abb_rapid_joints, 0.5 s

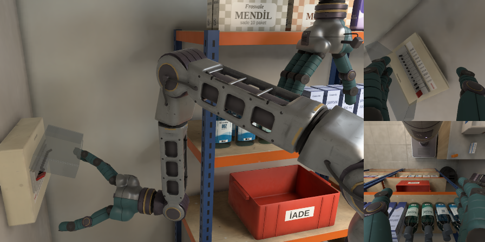R joints -32 10 7 110 -17 74 -44, 453 16 1598, 0 0 -100, 0 100 0, 202, tips 0 -119 232, 37 116 235, 0 116 235, -37 116 235. L joints 25 59 -13 107 -148 93 138, 657 768 1279, 43 90 5, -50 28 -82, 202, tips 0 120 232, 37 -117 235, 0 -117 235, -37 -125 231. Torso joints 428. Camera -303 654 1806, 92 -25 -30, -26 -97 0
T_ROB_R: MoveAbsJ [-32.0,10.0,6.8,109.7,-17.4,74.1,-44.3], vmax, fine, tool0;
T_ROB_R: g_MoveTo 201.7;
T_ROB_R: Set_thumb [0.0,-119.0,232.1];
T_ROB_R: Set_index [36.8,116.3,234.7];
T_ROB_R: Set_middle [0.0,116.3,234.7];
T_ROB_R: Set_ring [-36.8,116.3,234.7];
T_ROB_L: MoveAbsJ [25.4,58.9,-13.1,107.1,-148.0,92.6,138.0], vmax, fine, tool0;
T_ROB_L: g_MoveTo 201.7;
T_ROB_L: Set_thumb [0.0,119.6,231.8];
T_ROB_L: Set_index [36.8,-116.8,234.5];
T_ROB_L: Set_middle [0.0,-116.8,234.5];
T_ROB_L: Set_ring [-36.8,-124.8,231.1];
Set_torso [428.0];

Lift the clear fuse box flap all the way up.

T_ROB_R: MoveAbsJ [-31.9,9.9,6.8,109.8,-17.4,73.9,-44.4], vmax, fine, tool0;
T_ROB_L: MoveAbsJ [23.8,51.8,-13.8,110.8,-148.1,90.5,135.9], vmax, fine, tool0;
T_ROB_L: Set_index [36.8,-116.9,234.5];
T_ROB_L: Set_middle [0.0,-116.9,234.5];
T_ROB_L: Set_ring [-36.9,-119.0,234.0];
